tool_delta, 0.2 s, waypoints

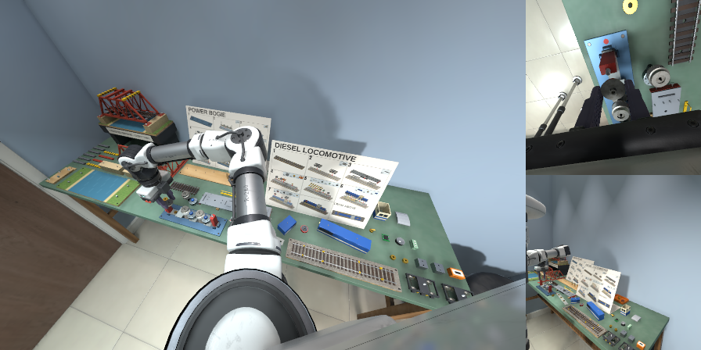R -374 579 394, 7 100 -3, 28 1 96, 33. Base. Camera 675, 0 73 68, 100 0 0

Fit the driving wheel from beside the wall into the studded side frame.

R502500523500500500467 B500500500
